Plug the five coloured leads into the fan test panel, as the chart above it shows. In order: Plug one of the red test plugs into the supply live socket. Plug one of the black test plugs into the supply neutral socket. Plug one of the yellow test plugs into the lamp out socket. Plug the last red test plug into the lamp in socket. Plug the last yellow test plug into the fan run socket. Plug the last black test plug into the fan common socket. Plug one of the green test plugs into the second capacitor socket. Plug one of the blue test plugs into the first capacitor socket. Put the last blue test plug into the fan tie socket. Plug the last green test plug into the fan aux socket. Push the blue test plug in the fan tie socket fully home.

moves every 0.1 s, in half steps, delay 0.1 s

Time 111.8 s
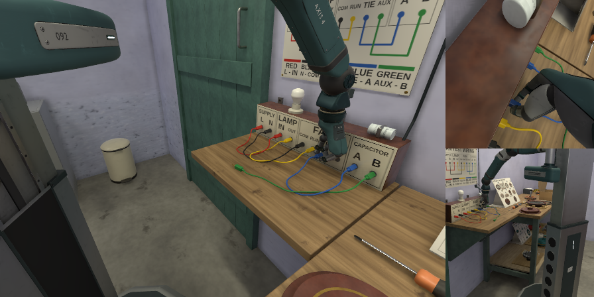C527 R575583395487579559531560426001t513535624i517557626m507545564e508464362

R507494515t506524490i502473486
R511494511t507527488i499470483
R512500505t509529486i504466481
R509496507t511531485i506465480
R507494513i507466481
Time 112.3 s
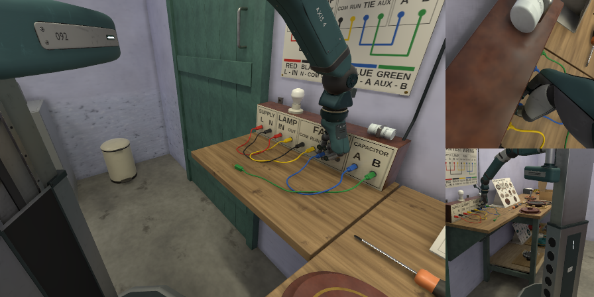C527 R577583396487579559530560426000t510537623i516557625m507545563e508467362

R507498515t513530485i507466481
R507500513
R507500509
R509498507
hold
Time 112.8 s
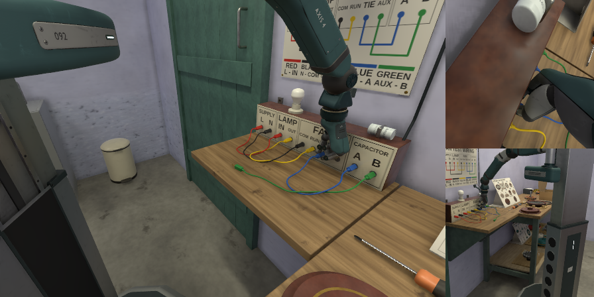C527 R577583397487579559530560426000t510538623i516558625m507545563e508468362

R509498507
Rt515530485
hold
R507498507t512523490i505474487
R504500506t504508498i502491497
R502500502t499499500i500501500
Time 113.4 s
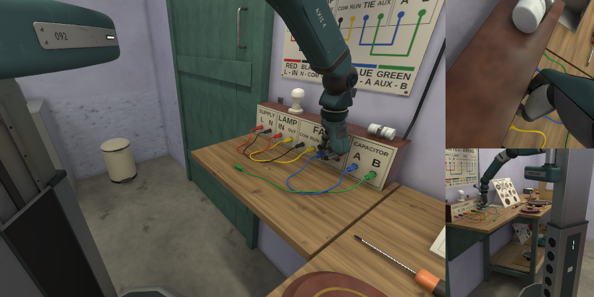C527 R577583397487579559530560426000t511537623i516558626m507545562e508467362

Rt499497500i499503500
R502498500t500495500i499504500
R499484488t503488500i499510499m500499505
R496470478500500498500t504490501m500499504
R480468480501488492500t504493501i500505500m499499508
